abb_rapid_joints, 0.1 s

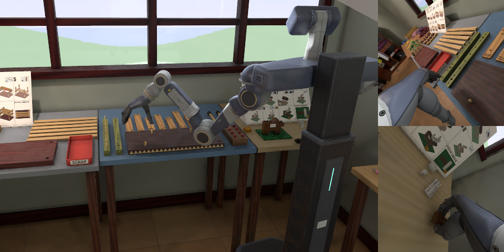R joints 91 98 -135 126 18 -61 89, 307 -437 32, -15 -31 -94, 90 -43 0, 26, tips 15 27 124, 23 68 125, 6 68 125, -10 41 57, -21 41 52. L joints 34 48 16 90 -19 -98 3, 434 579 167, 0 0 -100, -50 -87 0, 96, tips 15 12 123, 21 -106 124, 4 -106 125, -13 -107 122, -28 -104 102. Torso joints 524. Base. Camera -1062 970 804, 85 -36 -39, -38 -92 3
T_ROB_R: MoveAbsJ [90.6,98.2,-135.0,126.3,18.0,-61.2,88.6], vmax, fine, tool0;
T_ROB_R: g_MoveTo 26.0;
T_ROB_R: Set_thumb [15.1,27.1,123.9];
T_ROB_R: Set_index [23.3,68.0,125.1];
T_ROB_R: Set_middle [5.6,68.0,124.8];
T_ROB_R: Set_ring [-9.9,40.7,57.4];
T_ROB_R: Set_little [-21.4,40.8,51.8];
T_ROB_L: MoveAbsJ [33.8,47.7,15.7,89.7,-18.5,-98.3,2.8], vmax, fine, tool0;
T_ROB_L: g_MoveTo 96.0;
T_ROB_L: Set_thumb [15.0,12.0,123.1];
T_ROB_L: Set_index [21.1,-105.7,124.2];
T_ROB_L: Set_middle [4.0,-106.2,125.3];
T_ROB_L: Set_ring [-12.6,-106.9,121.5];
T_ROB_L: Set_little [-28.2,-104.4,102.2];
Set_torso [524.4];
Set_base [0.0,0.0,0.0];

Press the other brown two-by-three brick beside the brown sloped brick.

T_ROB_R: MoveAbsJ [86.7,98.6,-132.3,128.8,21.5,-65.4,88.8], vmax, fine, tool0;
T_ROB_R: g_MoveTo 11.4;
T_ROB_R: Set_thumb [17.9,51.8,115.9];
T_ROB_R: Set_index [21.8,55.3,121.6];
T_ROB_R: Set_middle [5.3,56.1,120.7];
T_ROB_R: Set_ring [-10.4,41.2,57.0];
T_ROB_R: Set_little [-21.3,41.3,51.3];
T_ROB_L: MoveAbsJ [33.8,47.7,15.6,89.6,-18.5,-98.3,2.8], vmax, fine, tool0;
Set_base [0.1,0.1,0.0];
